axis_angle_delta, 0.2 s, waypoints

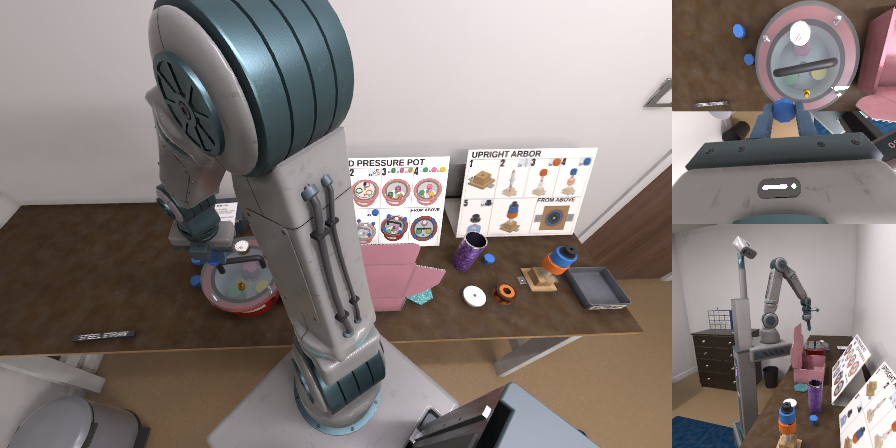R 438 17 263, 18 3 -98, -68 -72 -14, 31. Base. Head -47 50. Camera -7 94 821, 43 -47 -77, -73 -68 1

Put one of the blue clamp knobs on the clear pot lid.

position: 0.1 2.5 -1.6; rotation: -0.14 0.17 0.97 23.8; gripper: 0.0
base: 0.0 0.0 0.0
